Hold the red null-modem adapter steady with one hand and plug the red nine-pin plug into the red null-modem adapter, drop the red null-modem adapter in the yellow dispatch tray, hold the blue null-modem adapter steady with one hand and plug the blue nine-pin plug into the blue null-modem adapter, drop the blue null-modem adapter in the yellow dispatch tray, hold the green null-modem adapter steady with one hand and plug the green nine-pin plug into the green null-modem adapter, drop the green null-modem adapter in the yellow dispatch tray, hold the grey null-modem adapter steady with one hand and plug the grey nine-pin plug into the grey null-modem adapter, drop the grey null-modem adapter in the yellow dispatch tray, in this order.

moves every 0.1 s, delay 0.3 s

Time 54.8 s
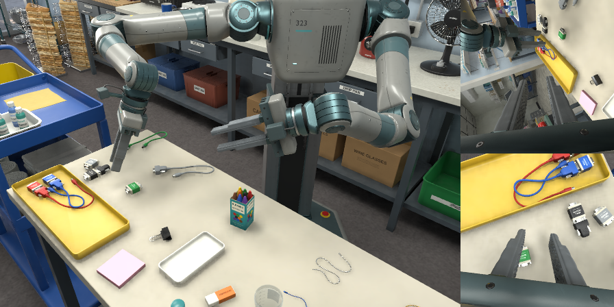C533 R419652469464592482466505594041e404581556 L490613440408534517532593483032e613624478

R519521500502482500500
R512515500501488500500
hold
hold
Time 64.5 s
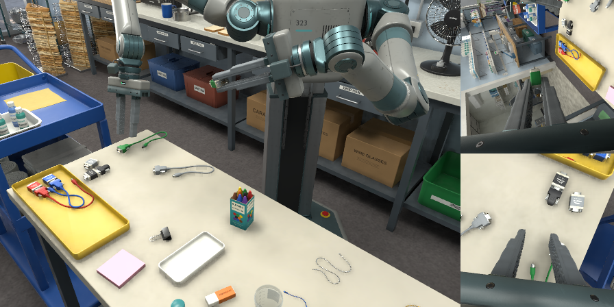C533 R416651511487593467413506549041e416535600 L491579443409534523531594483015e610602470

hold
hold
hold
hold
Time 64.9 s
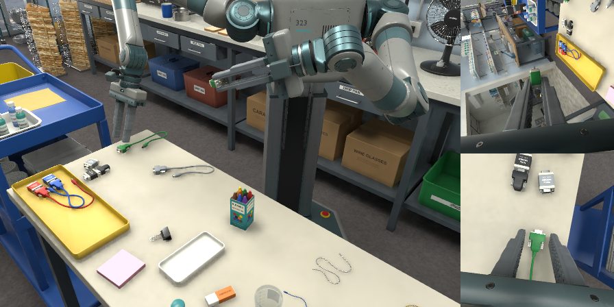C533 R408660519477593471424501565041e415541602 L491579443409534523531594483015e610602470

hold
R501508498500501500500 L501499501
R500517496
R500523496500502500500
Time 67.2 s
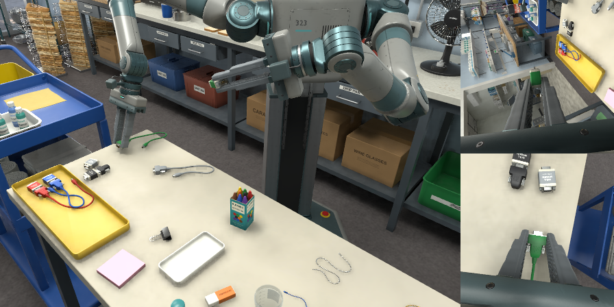C533 R408663518476593472421499562030e413543600 L491579443409534523532594488015e610603470

R502444498501473502500e534445499 L499500502521492494500
R502443498500473502500e530462511 L499500503521492495500
R503443498500473503500e524483527 L499500503521492495500
R503444499499473502500e517501538 L498500503521492495500
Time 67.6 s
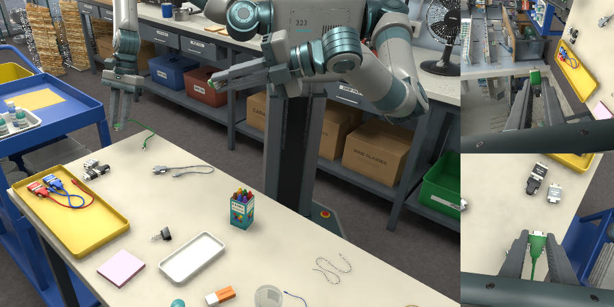C533 R408646519483594469408497540030e422525602 L491579443409534523536593509015e610602470

R504445500499472502500e511514542 L498500503522492494500
R505445500499472502500e506520539 L498500503522492494500
R506446499499472503500 L498500502522491494500
R508448496498473503500 L499501502521491495500
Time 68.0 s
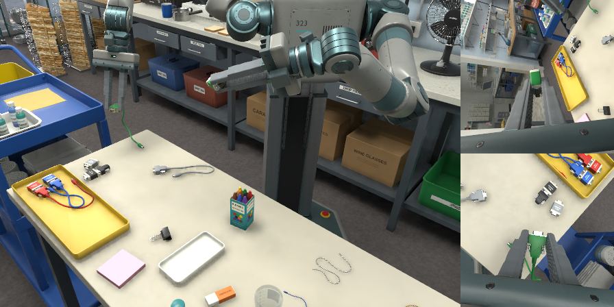C533 R409629518490594466401494513030e431515608 L490580443409534523540586532015e610602470

R510452493498473503500 L499501502521491495500e496502501
R512456489497473503500 L499500502521492495500
R514460485497473503500 L499500503522492495500
R517465481496473504500 L498500502522492495500
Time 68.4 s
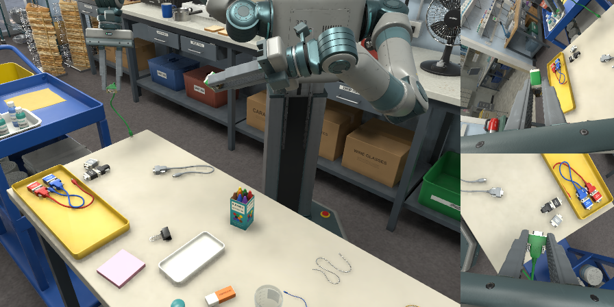C533 R410613517497593463402491484030e433521619 L489580444409534523541573555015e610602470

R519468477496474504500 L499500502522492495500
R523473472495474504500 L499500502521492495500
R525476469495474504500 L499500502521492495500
R528481465494474504500 L499500502521492494500
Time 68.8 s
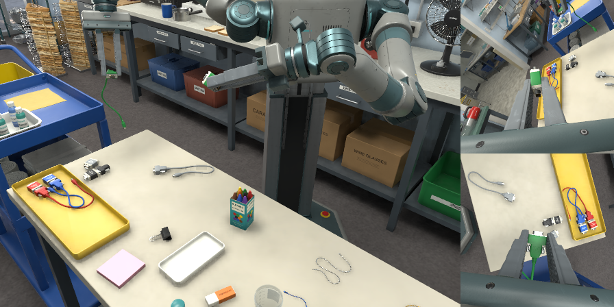C533 R413601513505592461410487457030e431526621 L488581444409534523539556573015e609602470

R530484461494474504500 L499500503521492494500
R532487459493474504500 L499500503521492495500
R534489457493474505500 L499500503522492495500
R534490457492475505500 L499500502522492495500
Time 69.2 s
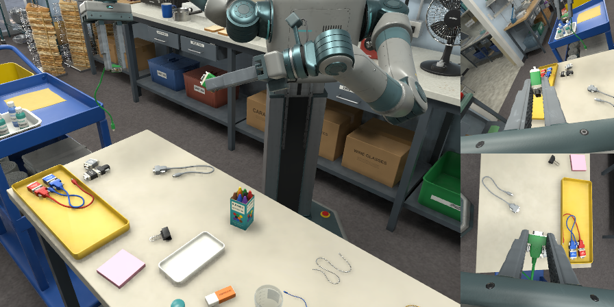C533 R420593504512590459426481435030e425531616 L487581444409534523535536587015e609602470

R535489457491475505500 L499500502522492495500
R535489457491475505500 L498500502521492495500
R534489457490475505500 L498500503521491494500
R534489457490475505500 L498500503521491494500e495500501
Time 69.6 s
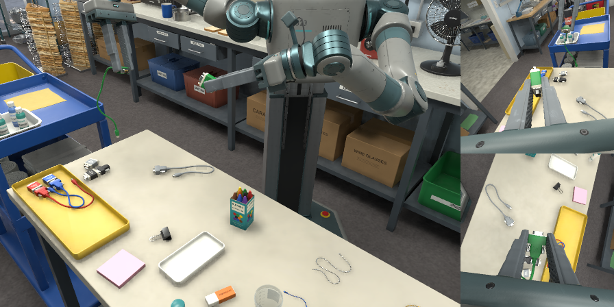C533 R430590490519588457448473419030e417536604 L487582445409534523528513595015e609602470

R534489457490476504500 L499500503521492494500
R534489457490476505500 L499500503521492495500
R533489458489477505500e485545437 L499500502521492495500
R529491463490480504500e490537445 L499500502518493496500
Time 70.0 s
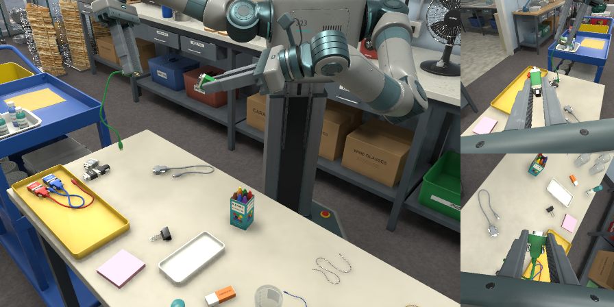C533 R440587477527585455472463412030e410544590 L486582445409534522520489597015e609601470

R524492470491484503500e496518461 L499499502515494497500
R520493476492487503500e501496475 L500499503513495497500
R519493478492487503500e506475484 L500499503512495497500
R523491473491485504500e510461483 L500499503514495497500
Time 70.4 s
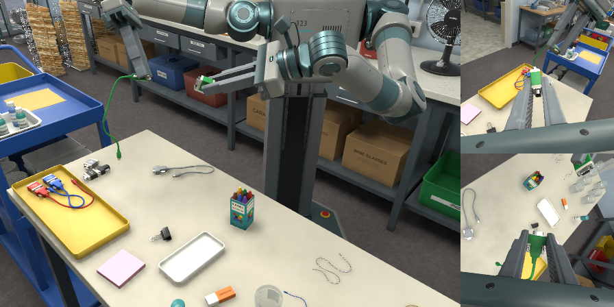C533 R449584463533583455497453412030e405556572 L485582445409534522511467594015e608602470

R528490466489482504500e513456477 L499499502517494496500
R532490460488479505500e514459469 L498500502520493495500
R533490458487479505500 L497501502521492495500
R531493465488482504500 L496501502521492495500
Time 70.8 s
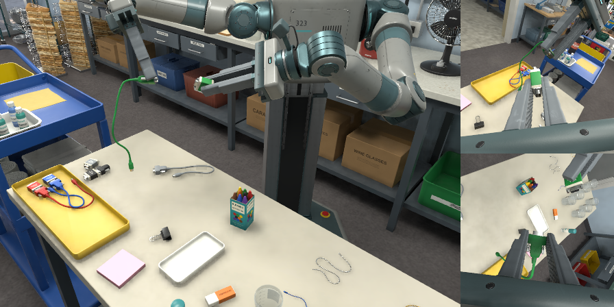C533 R455583456537580453511446416030e406551566 L484583446409534522504454589015e608602470

R528495476491487503500 L495500502519492495500
R525499488494492502500 L493500502515494496500
R522501497 L491499502510496497500
R516502501 L492499502
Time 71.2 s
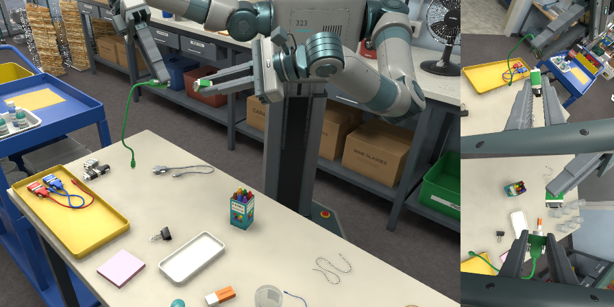C533 R464580443543577453531438428030e411539556 L483583446409534523495436577015e607602471

hold
L499499501501499500500
R503500502
hold
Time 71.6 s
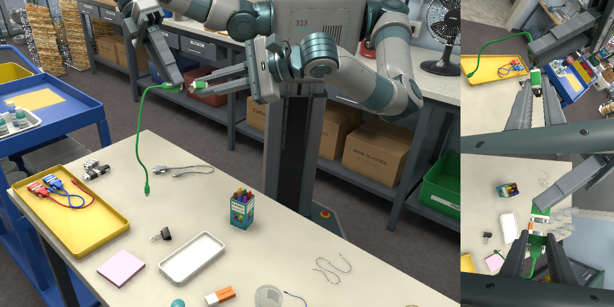C533 R471580440545575452537435433030e412536553 L481583446409534523489427567015e605600471

hold
hold
hold
hold
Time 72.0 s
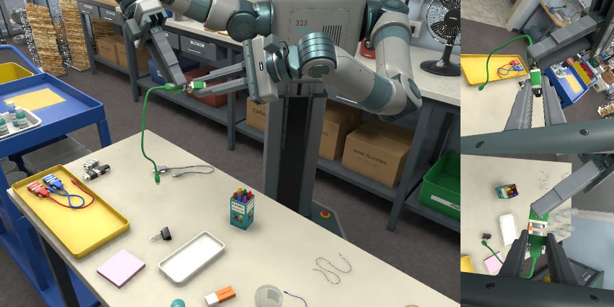C533 R472581440545575452537435433030e412536553 L480583446409534522488426566015e605600471

hold
hold
hold
hold
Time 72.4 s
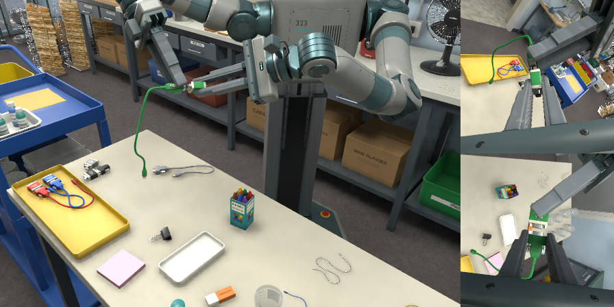C533 R472581440545575452537435433030e412536553 L480583446409534522488426566015e605600471

hold
hold
R502499504499500500500
R503499505498501500500
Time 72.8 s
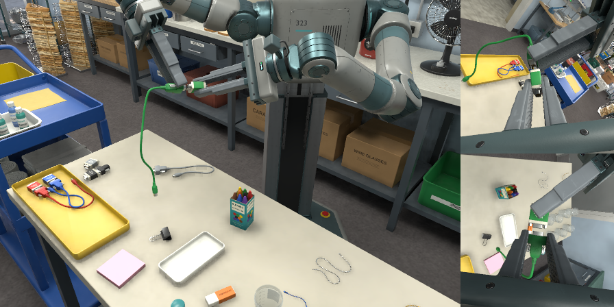C533 R472581440545575452537435433030e412536553 L480583446409534522488426566015e605600471

R504499506
R505499505499500500500
R507499505 L499498501
R509500505501499499500 L498498500500499501500
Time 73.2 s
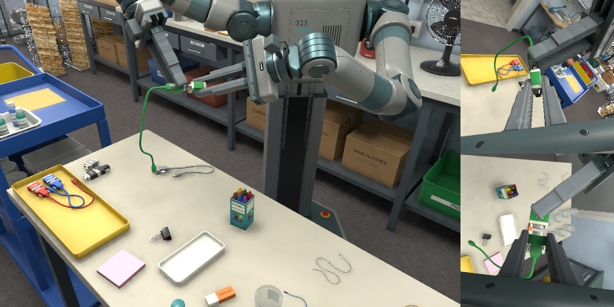C533 R472581441545575452537435433030e412537553 L480583446409534522488426566015e605600471

R512501506501498499500 L495497500
R515502507502497498500 L493497500500498502500
R515502508
L493497501
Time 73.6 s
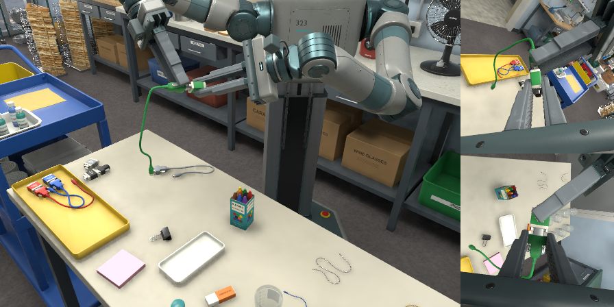C533 R473581442545575451536434434030e412537554 L480583446409534522488426566015e605600471

hold
R511502506
R508501505501498498500 L495497501499499501500
R504500503500499499500 L498498501499500500500
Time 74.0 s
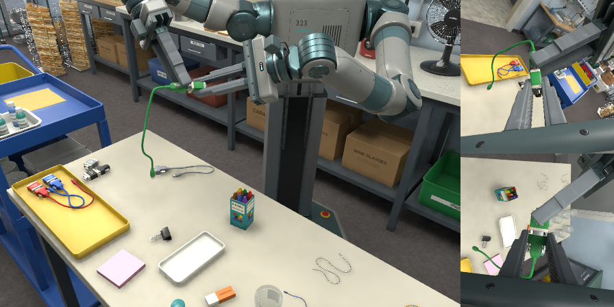C533 R474581442545575451536435434030e412537554 L480583446409534522488426566015e605601471

R502499502500500500500 L500498501
R500499501 L502499502500500500500
R499498501500500501500
hold
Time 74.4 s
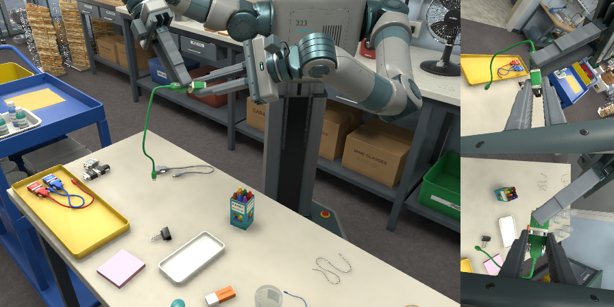C533 R474581442545574451536434434030e412537554 L480583446409534522488426566015e605600471

hold
hold
hold
hold
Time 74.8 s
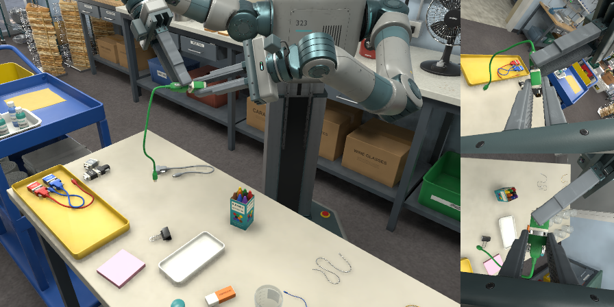C533 R474581442545575451536434434030e412537554 L480583446409534522488426566015e605600471

hold
hold
L503499501500501500517
R501499501 L502499501
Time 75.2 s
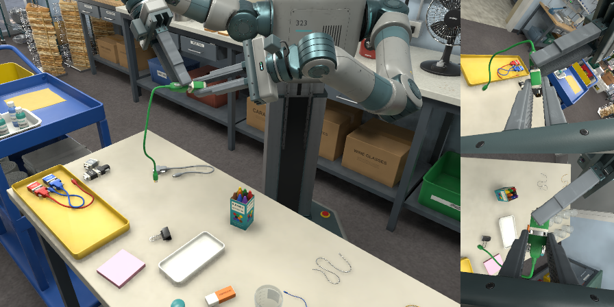C533 R474581442545575451537435434030e412537554 L480583446409534522488426566015e605600471

L504498501
R503499502500500500500 L512495499
R500499501 L523492496
R486499499502505499500 L535497493
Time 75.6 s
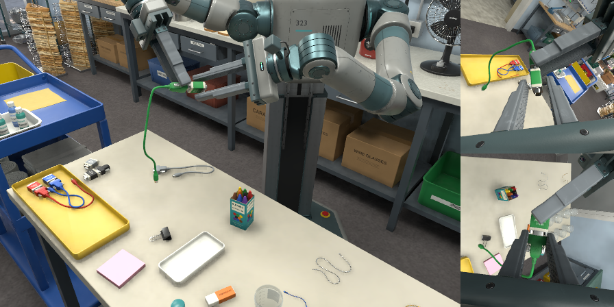C533 R474581442545575451537435434030e412537554 L480583446409534523489426566032e605600471

R470499496505510498500 L542506492
R451499493508516496500 L544523493
R438501491510520495500 L543538494500500500500
R431504490510523495500 L541549494
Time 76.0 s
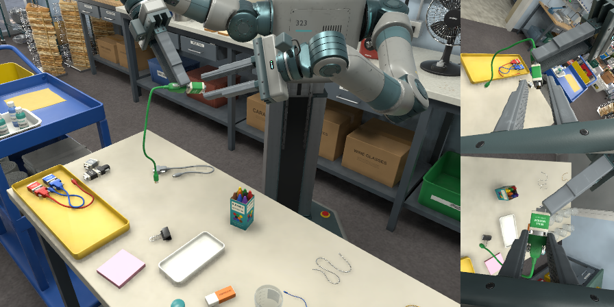C533 R472581442544575451535435433030e412537554 L487582444409534523488426566032e609600470

R428508489510524495500 L541553494e531542511
R428511489510525496500 L541553494
R427513489510525496500 L540551495
R427516489509526495500 L534544496
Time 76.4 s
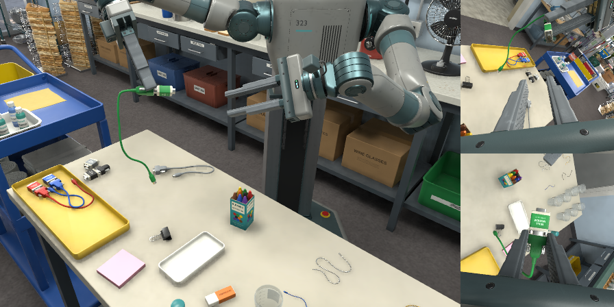C533 R454582439538578450517441421030e411538556 L499593441409534522488426566032e620609471

R429519489507526495500 L527535497
R436525489502525492500 L517522499
R446531490497523490500
R460536491490519488500
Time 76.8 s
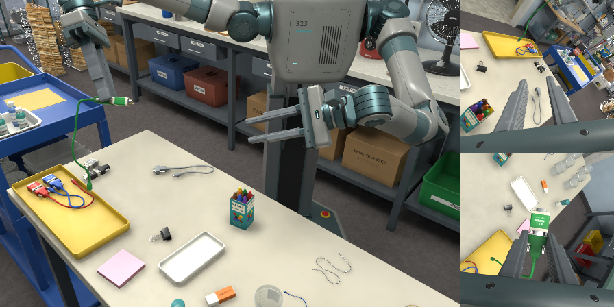C533 R432587435530581449492449414030e411539555 L511609439409534522488426566032e630621475

R474539493486515487500e480568520
R489536495485511488500e483568520
R500532495486507489500e489552516
R507528496488505490500e495527514
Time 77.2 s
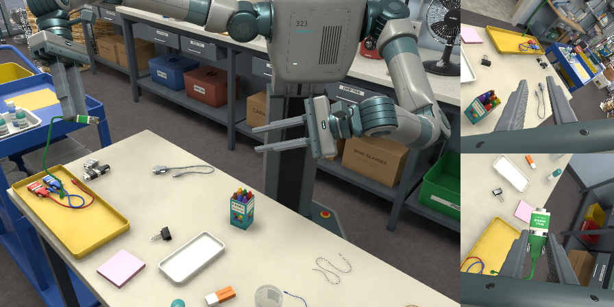C533 R415596431526576441467449420030e409546556 L514613439409534522488426566032e633624476

R508529497489504491500e498510511
R508541499490506490500
R507556499492507489500
R506569500499509491500
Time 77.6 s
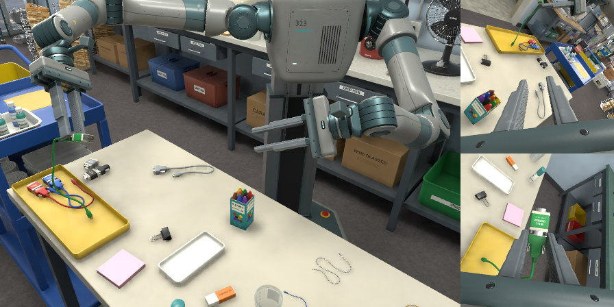C533 R414607429529563428454443432030e404563562 L513613439409534522488426566032e633624476

R506574500507509493500
R507570502514509497500
R506562503519508500500
R504554505522508503500
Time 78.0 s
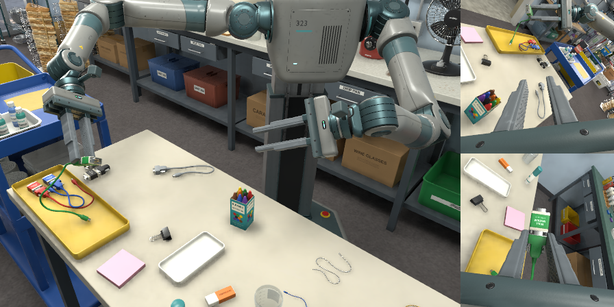C533 R416623428530555422444444439030e404566564 L514613439409534522488426566032e633624476

R501550506524509506500
R499547505524509507500
R499543504524509508500
R499538504521507507500
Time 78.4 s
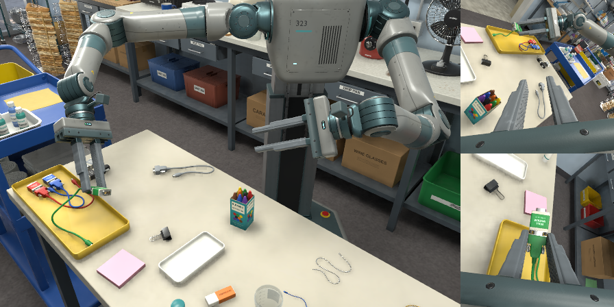C533 R418643428525569432438457434030e404579559 L514613439409534522488426566032e633624476

R501533504517506506500
R501528503511504505500
R501525503507502503500
R501518502
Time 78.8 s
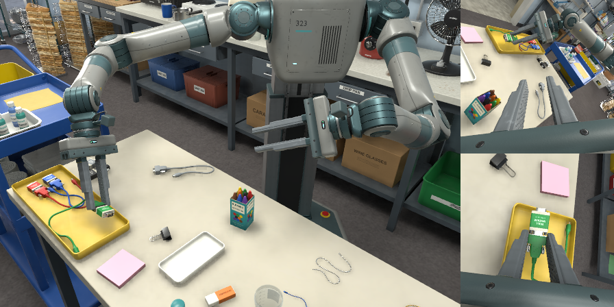C533 R417657430514585449435469430030e407596551 L513613439409534522488426566032e633624476

R501511502501500501515
R501504501500500500511
hold
hold
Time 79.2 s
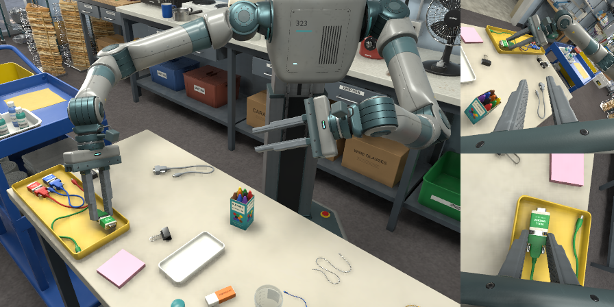C533 R417665430510589456434473430030e409602545 L514613439409534522488426566032e633624476

hold
hold
R500483505 L501499501490503502500
R499468509 L501499501480508505500
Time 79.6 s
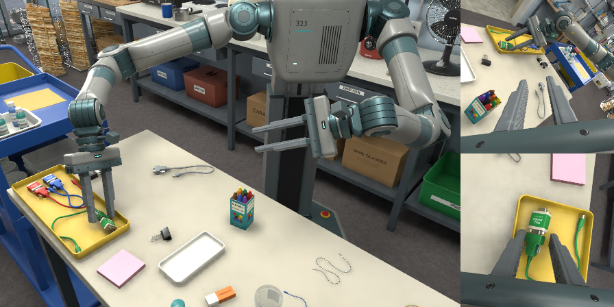C533 R417666430510589456434473430041e409602545 L514613439409534522488426566032e633624476

R497453517500502500500 L501498501464514509500
R494449525501506499500 L501498502452518512500
R489460536502512497500 L501499502443521514500
R485475544503519495500 L502499502439523515500
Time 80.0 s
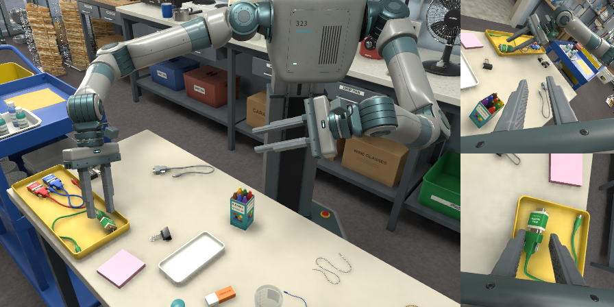C533 R417661431510589456434473430041e409600546 L514613439409534522493433574032e633624476

R483489551504523494500 L502499501438524516500e491505503
R482496553504525494500 L501499501437524516500
R481499554504526494500 L501499501437524516500
R481501554503527494500 L501499501437524516500
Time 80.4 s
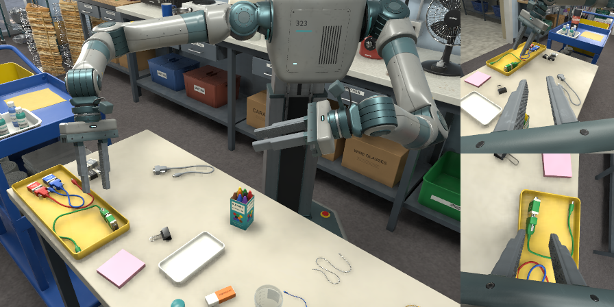C533 R413650441507590457425476439041e405587555 L514613439409534522518486597032e632625477

R481501555503527493500 L501498501437524515500
R481501555502527494500 L501499501437524515500
R481502555502527494500 L501499501437524515500
R480502555502527494500 L501499501438523515500
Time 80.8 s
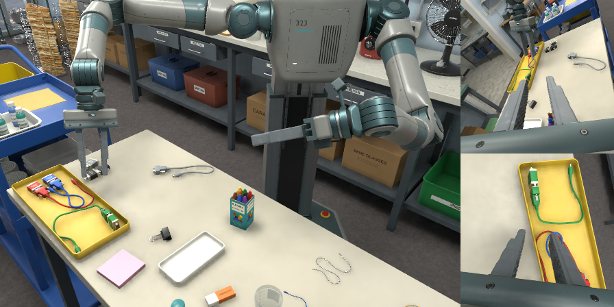C533 R407650457500591459409483461041e404563565 L514613439409534522538551577032e630627478

R480502555501527494500e512465520 L501499501446520514500e493504502
R480502554501527495500e512469520 L501499501456516511500
R481503554500527495500e512472518 L501499502472511507500
R482505552500527495500
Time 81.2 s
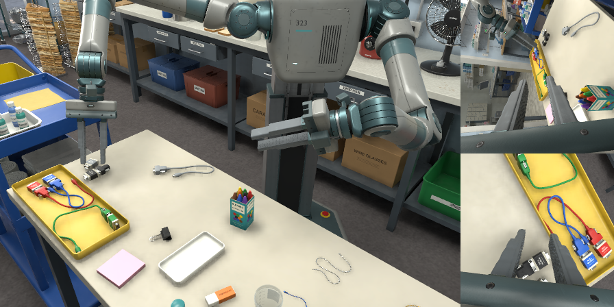C533 R401651474495592461401490488041e408545572 L514613439409534522539590519032e629627478

R483510549500527495500
R485516544500527496500
R488522534500524496500 L501499501499500500500
R492524524499520497500
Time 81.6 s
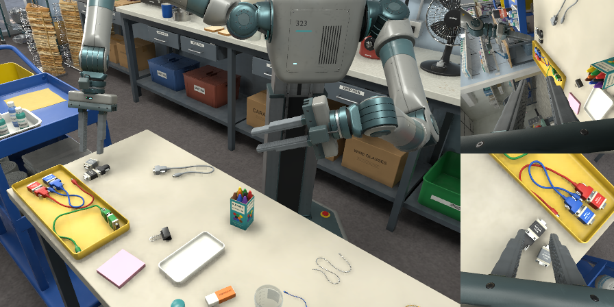C533 R395652489489592463402495517041e412535578 L514613439409534523532594486032e628628478

R496519514499513498500
hold
R500503504500503500500
hold
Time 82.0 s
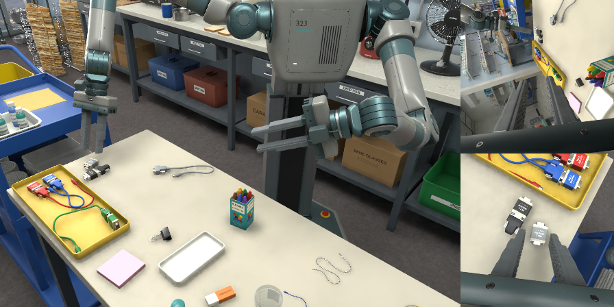C533 R391659500484593466409499541041e413533579 L514613439409535522532594484032e628628478

hold
hold
R501499501
hold
hold
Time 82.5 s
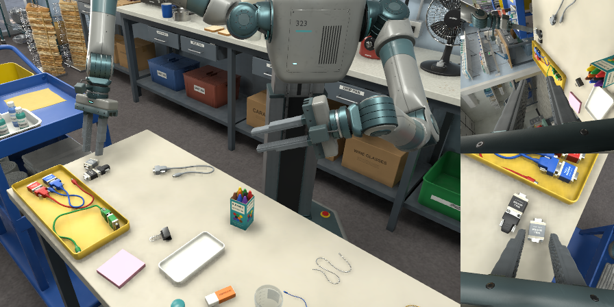C533 R390661501483593467410500544041e412534579 L514613439409535522532594484032e628628478

L501499501
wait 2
R500508498
R500517496500501500500
R500523496
R500522497
R500515499
hold
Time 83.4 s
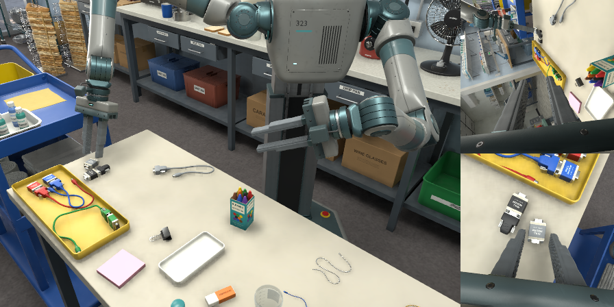C533 R390664500483593467411500545041e412536579 L514613439409535522532594484032e628628478

hold
hold
hold
R501499501500500500460
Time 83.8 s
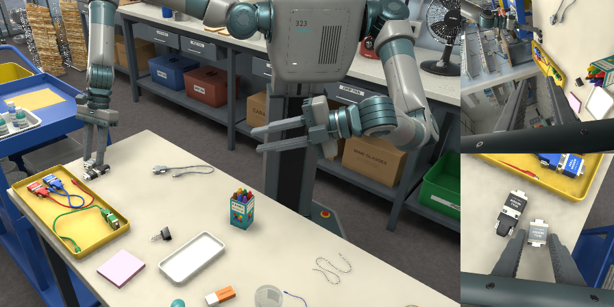C533 R390669499483593467411500545041e409542578 L513613439409535522532594484032e628628478

hold
hold
hold
hold
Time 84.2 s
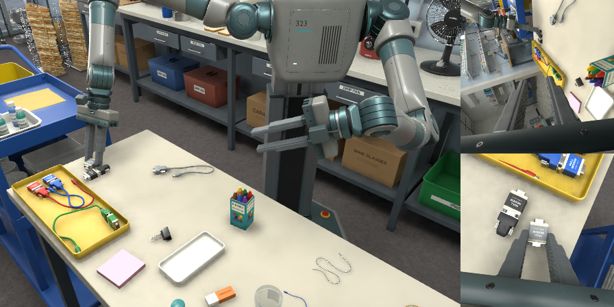C533 R390669499483593467411500545030e409542578 L514613439409535522532594484032e628628478

hold
R502482501500497498500
R503466501499494496500
R505452499499491494500e511474517
R508448498498488492500e508488530
R513449496498486490500e504504539
R525451490497483488500e500514537
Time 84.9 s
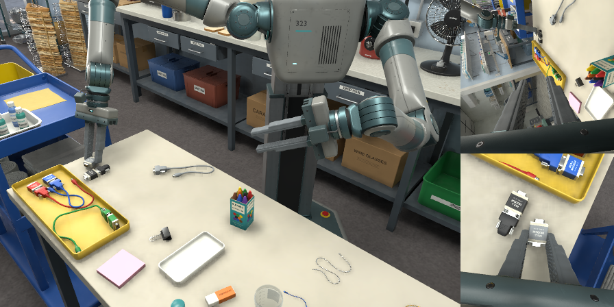C533 R390666499485593467410501543030e411538577 L513613439409535522532594484032e628628478

R541455482497480486500e497521528
R556461474496479486500
R566469470495479486500
R572476467495480487500
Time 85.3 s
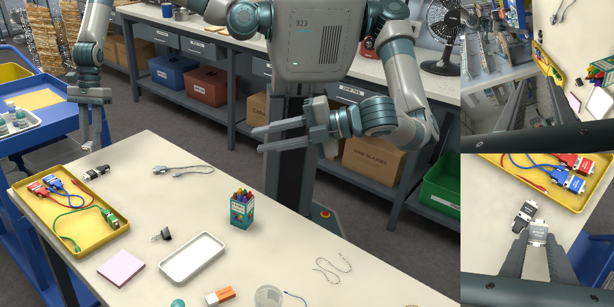C533 R393651498498593464406510531030e413535588 L514613439409535522532594484032e628628478

R574479466494481489500
R575481465494482490500
R574482466493483491500
R574482465492484492500
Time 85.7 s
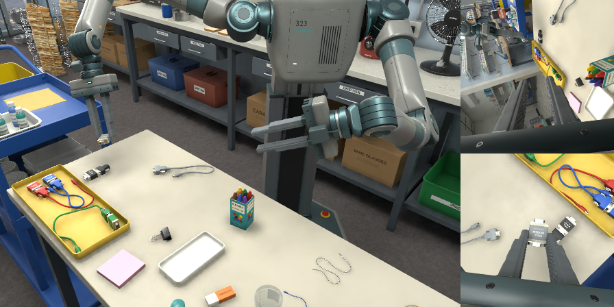C533 R411640489519591462404524510030e411541591 L514613439409535522532594484032e628628478

R573482465492485494500
R573482465492486495500
R572482465491487497500
R572482466491488498500
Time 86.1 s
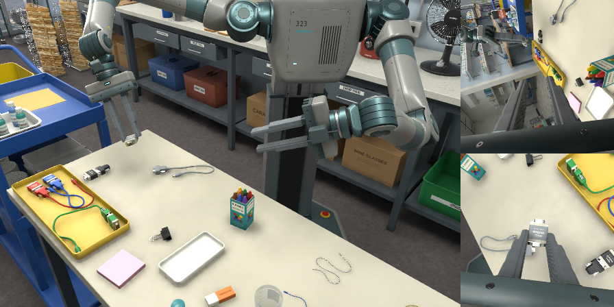C533 R433635479534586462406533490030e408548585 L513613439409535522532594484032e628628478

R572482466491489499500
R571482465490489500500
R570483465490490501500
R570483465490490502500e504573436
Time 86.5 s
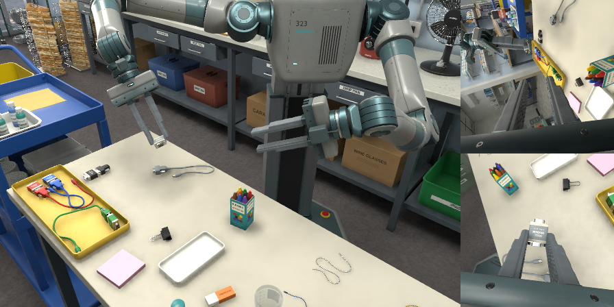C533 R455630467543581460410535474030e405557575 L514613439409535522532594484032e628628478

R569483465490491504500e512572428
R568482465490491505500
R565483468490492505500
R557483475491493505500
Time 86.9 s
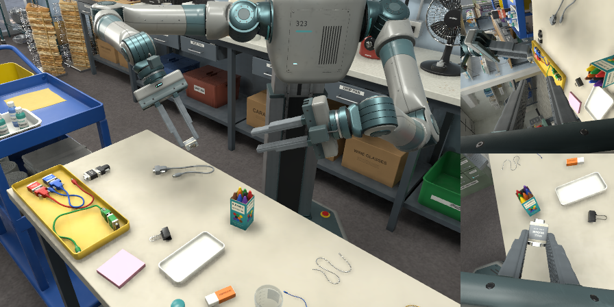C533 R476626457547578458414532461030e404575560 L514613439409535522532594484032e628628478

R547484483492494505500
R531488491494495504500
hold
hold
